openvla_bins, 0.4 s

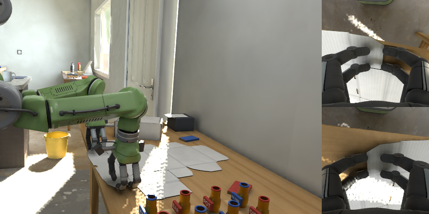R -115 224 807, -15 93 34, -46 -37 80, 21, tips 18 -20 133, 18 17 131, -18 17 131, -18 -22 133. L -255 172 1083, 4 100 -1, -46 3 89, 21, tips 18 20 132, 18 -17 131, -18 -17 131, -18 19 132. Base. Camera 372, 6 -98 -17

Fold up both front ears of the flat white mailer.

124 102 133 128 127 127 14 128 130 127 128 128 128 128 128 128 128 131 126 123 113 117 129 123 129 13 128 127 128 128 128 128 128 128 128 128 127 127 128 128 128
